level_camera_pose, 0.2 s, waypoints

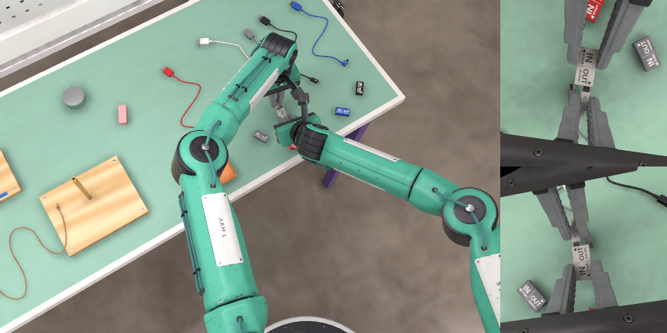R 142 1269 602, -24 74 63, 93 -1 36, 19. L 116 1266 655, 5 99 -12, -93 0 -36, 10. Camera 2162, 3 94 34, 100 -4 0
R535817401476574563593499536019 L529816414505599488407500464010

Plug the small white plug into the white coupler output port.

R536817401476573563593499536000 L530817412506599487407500464000
